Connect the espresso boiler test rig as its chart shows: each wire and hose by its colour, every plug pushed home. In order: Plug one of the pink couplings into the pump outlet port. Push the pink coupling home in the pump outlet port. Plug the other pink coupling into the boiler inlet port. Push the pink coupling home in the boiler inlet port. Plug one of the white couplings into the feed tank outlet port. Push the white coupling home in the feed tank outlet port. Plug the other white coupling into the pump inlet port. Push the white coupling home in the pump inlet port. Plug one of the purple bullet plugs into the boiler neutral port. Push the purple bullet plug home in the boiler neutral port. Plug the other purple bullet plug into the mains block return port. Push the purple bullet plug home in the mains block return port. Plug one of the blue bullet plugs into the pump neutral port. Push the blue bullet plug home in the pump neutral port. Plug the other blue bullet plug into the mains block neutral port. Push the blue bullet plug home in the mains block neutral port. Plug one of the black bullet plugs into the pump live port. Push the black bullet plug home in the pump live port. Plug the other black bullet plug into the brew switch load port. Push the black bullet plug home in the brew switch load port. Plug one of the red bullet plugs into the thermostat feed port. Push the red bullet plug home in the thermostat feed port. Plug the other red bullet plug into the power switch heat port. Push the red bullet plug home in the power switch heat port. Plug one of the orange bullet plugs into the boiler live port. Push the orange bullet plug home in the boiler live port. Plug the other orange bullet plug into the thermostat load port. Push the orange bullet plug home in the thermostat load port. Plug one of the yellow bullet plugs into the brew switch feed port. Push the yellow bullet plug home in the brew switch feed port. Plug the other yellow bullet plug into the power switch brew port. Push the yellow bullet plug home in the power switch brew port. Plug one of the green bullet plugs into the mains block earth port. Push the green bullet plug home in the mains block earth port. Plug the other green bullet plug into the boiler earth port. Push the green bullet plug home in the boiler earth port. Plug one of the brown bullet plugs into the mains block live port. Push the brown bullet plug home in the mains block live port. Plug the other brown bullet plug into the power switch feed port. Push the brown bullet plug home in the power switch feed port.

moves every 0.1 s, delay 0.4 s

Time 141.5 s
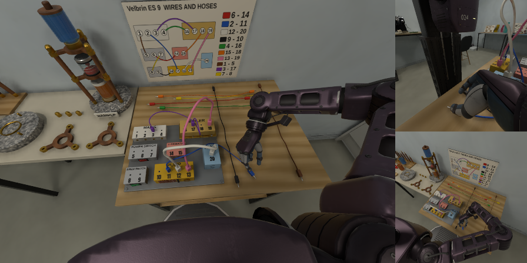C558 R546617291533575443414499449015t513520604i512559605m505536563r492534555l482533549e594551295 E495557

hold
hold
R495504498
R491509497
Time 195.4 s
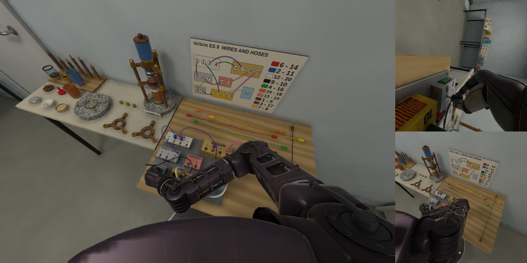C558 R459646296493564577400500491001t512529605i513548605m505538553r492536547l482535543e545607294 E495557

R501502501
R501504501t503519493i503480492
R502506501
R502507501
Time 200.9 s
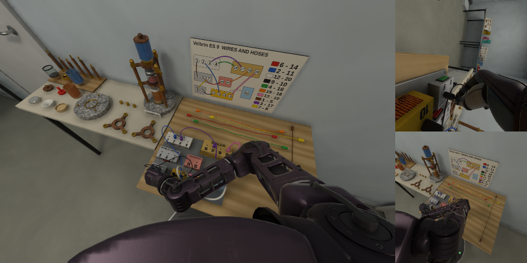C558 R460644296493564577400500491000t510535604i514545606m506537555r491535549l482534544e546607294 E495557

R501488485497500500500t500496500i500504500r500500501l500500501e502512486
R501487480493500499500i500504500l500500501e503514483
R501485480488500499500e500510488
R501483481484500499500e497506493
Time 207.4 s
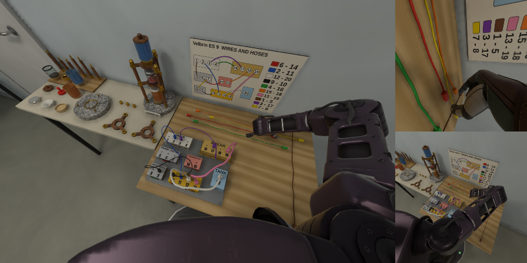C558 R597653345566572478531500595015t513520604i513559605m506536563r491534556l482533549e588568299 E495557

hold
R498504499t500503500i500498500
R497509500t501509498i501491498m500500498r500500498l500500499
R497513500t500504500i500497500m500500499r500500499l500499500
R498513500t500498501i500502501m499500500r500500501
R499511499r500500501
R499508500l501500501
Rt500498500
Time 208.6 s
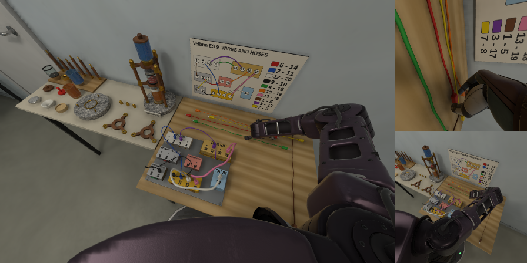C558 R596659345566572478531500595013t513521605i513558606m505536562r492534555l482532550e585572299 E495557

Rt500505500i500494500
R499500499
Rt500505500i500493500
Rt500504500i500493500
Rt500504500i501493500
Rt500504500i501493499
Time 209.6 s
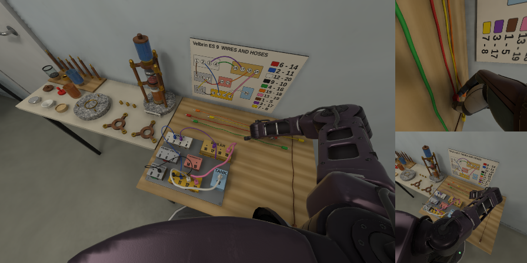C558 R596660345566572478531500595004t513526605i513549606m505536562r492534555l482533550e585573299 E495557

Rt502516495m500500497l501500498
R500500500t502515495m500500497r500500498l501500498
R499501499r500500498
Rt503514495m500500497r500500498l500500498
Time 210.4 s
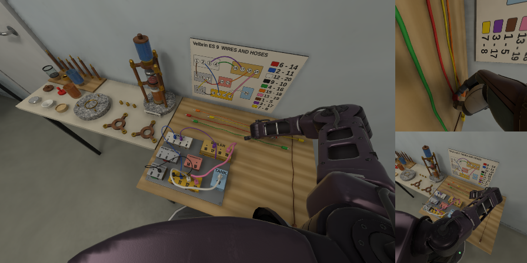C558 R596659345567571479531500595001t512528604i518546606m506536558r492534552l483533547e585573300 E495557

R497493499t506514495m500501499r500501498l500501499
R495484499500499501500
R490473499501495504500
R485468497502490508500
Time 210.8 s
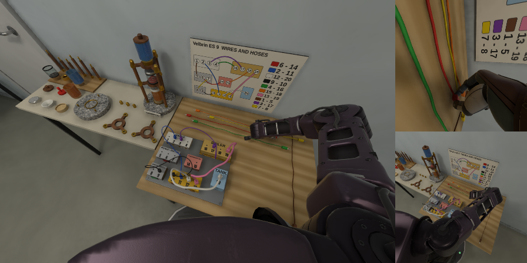C558 R596659345567571479531500595001t512528604i518546606m506536554r492534550l482533545e585573300 E495557

R480465496503486512500
R479465495502484513500
R477465496502483513500t505514495i498484493r500501499l500501499e530482469
R477465497501483513500e528488466
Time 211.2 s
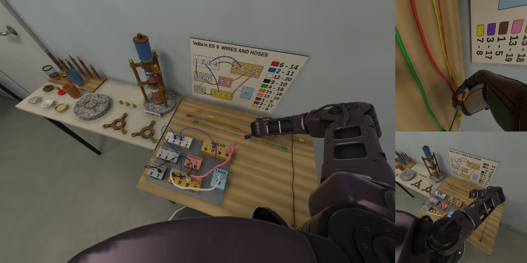C558 R594654345566573480528500596002t514528604i518546606m506537553r492534548l482534544e588569298 E495557

R477465497500483514500
R477466497499483514500
R475468497499483514500
R473469497498484513500
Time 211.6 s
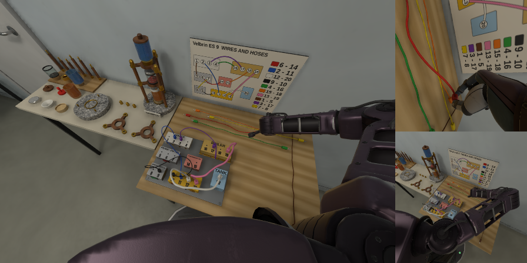C558 R586642344556583495509500600002t514528604i519546606m506537553r492535548l482534543e599560289 E495557

R471471497497484513500
R469473498496484513500
R467477498496483513500
R465480498495483513500
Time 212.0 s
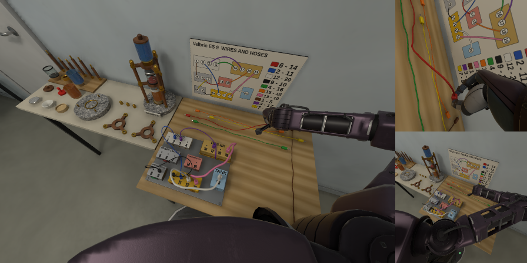C558 R578631344542591504489501599002t515528604i519546606m506537553r492535547l482535543e606555278 E495557

R464485498495483512500
R462489498494484512500
R460494498493484512500
R460497497492484512500e488490519
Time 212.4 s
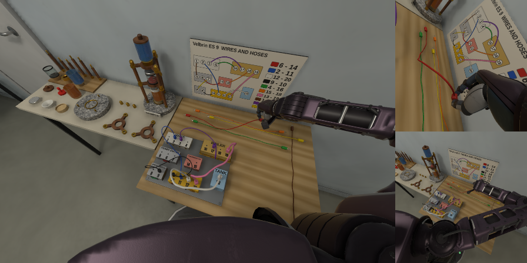C558 R565620343522597508465501594002t515528604i519546606m506537553r492535547l482535543e609552274 E495557

R460499496491483511500
R461500494491483510500
R461500491491484510500
R461500488490484510500
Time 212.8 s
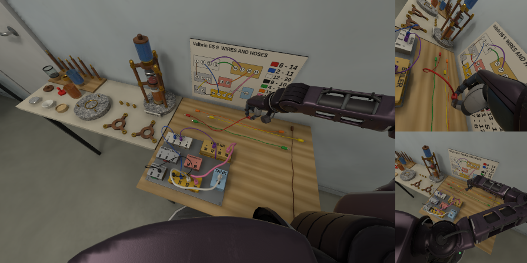C558 R551615342505600503445500584002t515528604i519546606m506537553r492535547l482535543e607550278 E495557

R462500486490484509500
R463501483489483508500
R465502480489483508500
R466502478488483507500
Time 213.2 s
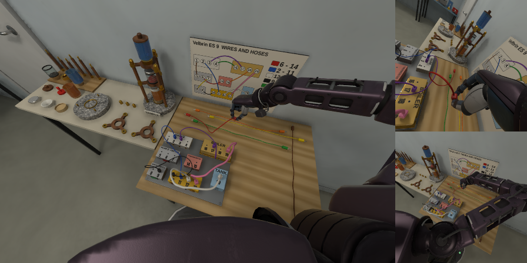C558 R535614339492599491428501569002t515528604i519546606m506537553r492535547l482535543e602546286 E495557

R468505478488484506500
R470509478488484506500
R472515480488484505500e477520518
R473519481487483504500e473520519
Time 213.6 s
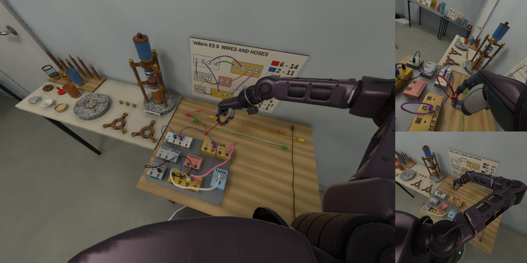C558 R521614333485596474414501552002t515528604i519546606m506537553r492535547l482535543e596550293 E495557

R474523483487483504500
R477525484487484503500
R478527485487484502500
R479527486488485501500
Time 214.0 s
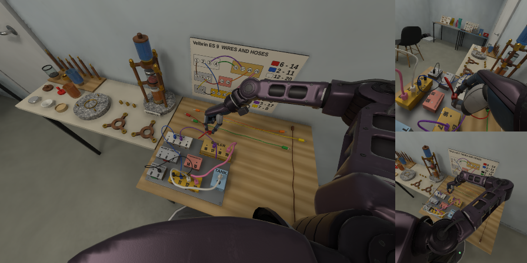C558 R510618324486589457405501532002t515528604i519546606m506537553r492535547l482535543e588557300 E495557

R480528486488485500500
R482526488490487500500
R487523491493491499500
R493519494
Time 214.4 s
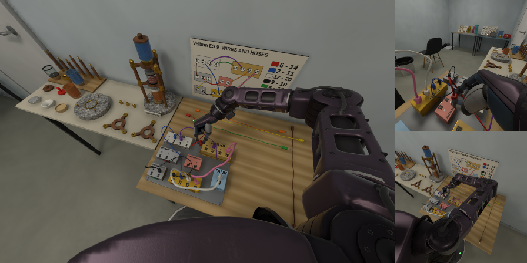C558 R502626318492581441401500513002t515528604i519546606m506537553r492535547l482535543e576568307 E495557

R498512497e492504501
hold
hold
R499500499500500500500
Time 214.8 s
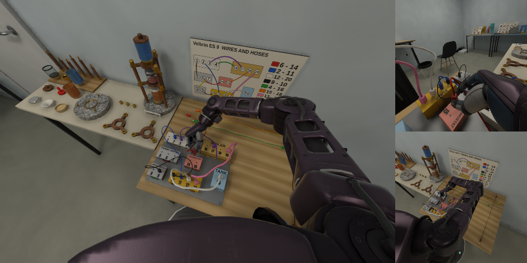C558 R495637313505570428400500493002t516528604i519546606m506537553r492535547l482535543e561578310 E495557

hold
hold
R491506497501500500500
R484512494502500500500
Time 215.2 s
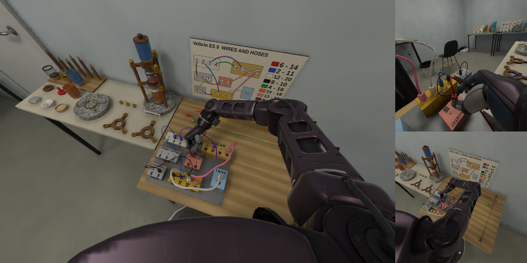C558 R495640313506569428400501492002t516528604i519546606m506537553r492535547l482535543e559579310 E495557

R484514494
R492510497t499514495i497485493r499501500
R498506499
R500504499
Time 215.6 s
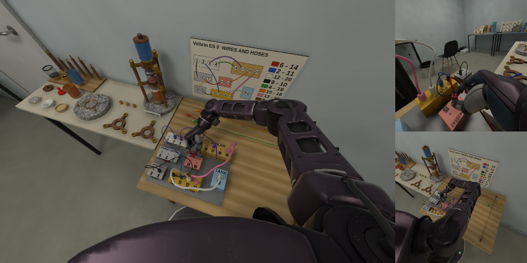C558 R494641312506569428400500492002t516528604i519546606m506537553r492535547l482535543e558580310 E495557

R499503499
R499503499
R499503500
R500503500
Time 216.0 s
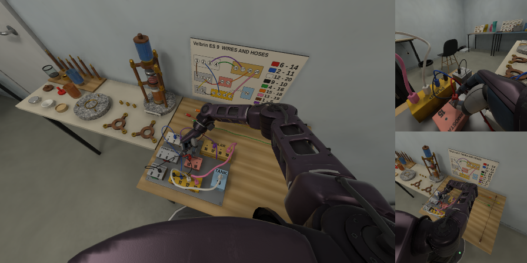C558 R491645311506570429400501492002t513528604i516547606m506537553r491536547l482535543e555583310 E495557

hold
hold
hold
R499502498t502516494i502482492
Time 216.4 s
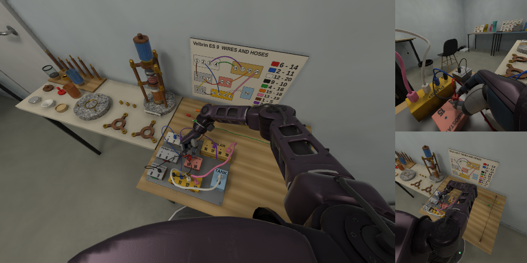C558 R491646311506570429400500492002t512528604i515547605m506537553r491536547l482535543e554584309 E495557

R498502497t502517494
R498504496
R499505496
R499505497
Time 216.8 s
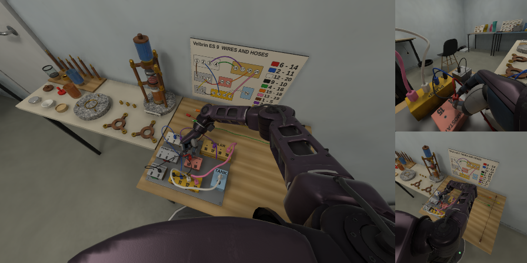C558 R491646312506570429400500492002t513528604i515546605m506537553r491536547l482535543e554584309 E495557

R499505498
hold
R500503498
hold
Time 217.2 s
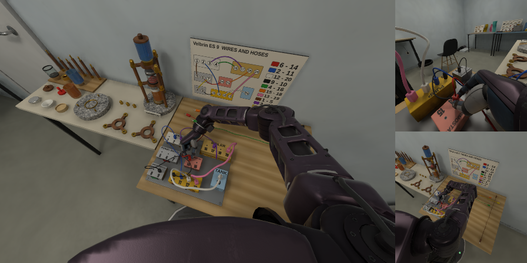C558 R490647311506570429400500492002t513527604i514546605m506537553r491536547l482535543e554584309 E495557

hold
hold
R500502498t500516495i503484493
R500501498t499509498i501493497m500500502r500499503l500500502
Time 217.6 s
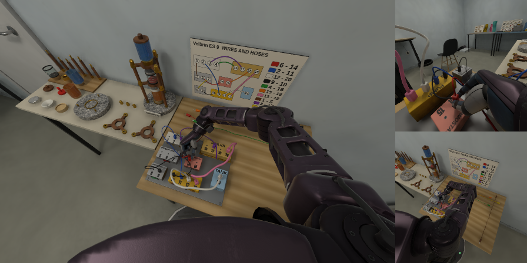C558 R490648311506570429400500492002t514527604i514546605m506537553r491536547l482535543e553585309 E495557

R500500498t499500500i500504500m500499506r501497505l501498506
R500499499t499498500i499508500m500499508r500499504l500499504
Rt499497500i499508500r500500502
R499497499i499506500m500500504r500500502l500500501
R500491498i499502500
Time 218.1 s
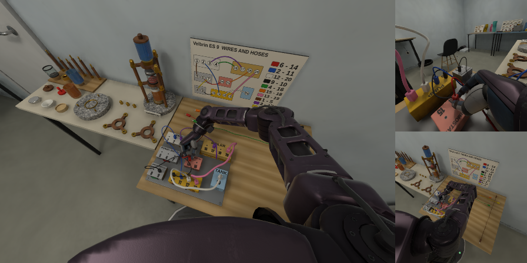C558 R490648311506570429400500492002t514527604i514546605m506537553r491536548l482535543e554585309 E495557

R500485498t500505500i500496500r500499503l501499503
R500484499
R499488499i500495500r500500502
R499494499t500504500i501495500
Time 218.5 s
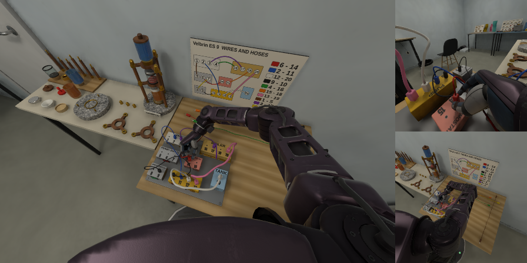C558 R490647310506570429400501492008t513525604i513554605m506536561r491534552l482533547e554584309 E495557

Rt500504500i501495500
Rt500504500i501495500
Rt500504500i501495500
R499502499t500504500i501495499
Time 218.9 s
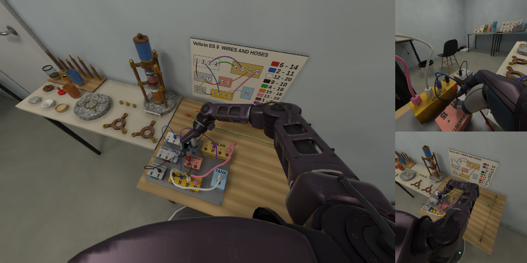C558 R491642310506571429400500492002t513529604i513551605m506536562r492533555l482532550e557581310 E495557

R499504499t500505500i501494499
R500506499t499507499i500494498e497500501
R501507499t500506498
R501508499t501515494i502484494m500500498r500500498l500500498
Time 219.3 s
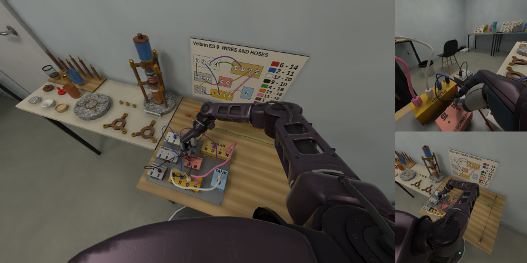C558 R491642310506570429400500492000t513532605i514546606m506536562r492534556l482532550e557581310 E495557

R501509499t502522490i504477489m500500497
R501509499t502524489i504475488r500500497l501500498
R501509500i504475488m500500497l501501498
R501510500m500500497r500500498
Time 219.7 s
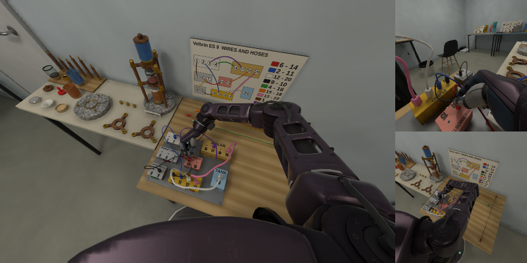C558 R491643311506570429400500492000t513533605i514546606m506536562r492534556l482532550e556581310 E495557

R501511500t502522490r500500498l500500498
Rm500500497r500500498l500500498
Rr500500498
Rm500500497r500500498l500500498
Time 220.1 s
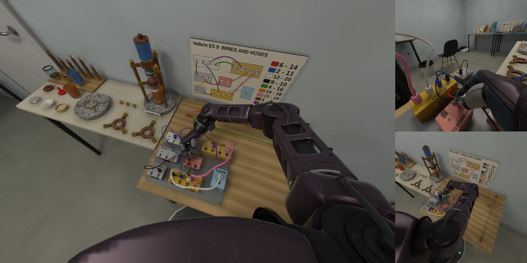C558 R491644311506570429400500492000t513535605i515546606m506536559r492534553l483533548e556582310 E495557

Rr500500498
Rm500501498r500501498l500501498
R499505500
R497501500
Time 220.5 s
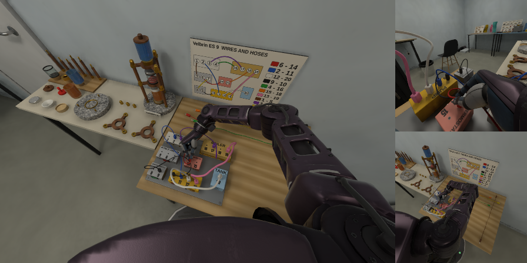C558 R491645311506570429400500492000t513535605i514546606m506536555r492534550l482533545e555583310 E495557

R497499500t502519492i504478490
R497498501t501508496i502489495m500500504r500500503l501499502
R498498501t500495499i499503498m500500506r499501505l500499504
R498497501t500491500i499508499m499501507r500499506
R498497500t499490500i498508499m499500505
R499496499m500499503r500499503l500500501
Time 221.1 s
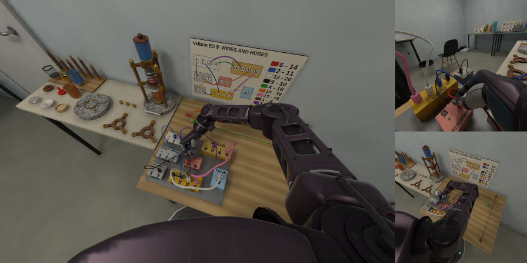C558 R491645310506570429400500492000t513535605i514546606m506537553r492535548l482534543e556582310 E495557

R500494502t500498500m500499502l500500501
R499490507i500500501l500500501
R498487513503500500500t501495500i500505500l500500501
R497485516508500501500t500495500i500505500l500500501
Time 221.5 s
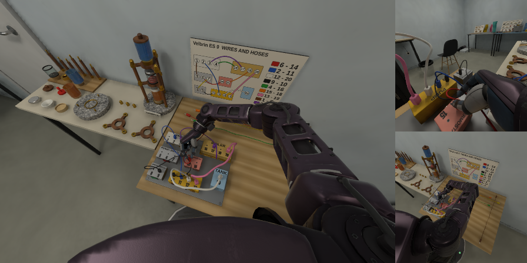C558 R491644310506570429400500492005t513527604i513551605m505538560r492534554l482533547e556582310 E495557

R498483515512500501500l501500501
R498481511516500501500l501500501
R499479507518500501500e515473505
R499478504518500501500l500500501
